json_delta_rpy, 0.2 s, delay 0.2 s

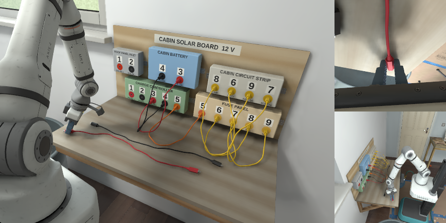R 354 310 20, -26 34 -90, -80 -60 0, 15. Camera -70 -435 547, 75 47 -48, 55 -83 6

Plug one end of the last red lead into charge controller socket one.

{"arm": {"position": {"x": 15.4, "y": -0.4, "z": 19.6}, "rotation": {"roll": 0.0, "pitch": -0.1, "yaw": -8.1}, "grip": 0.00}}
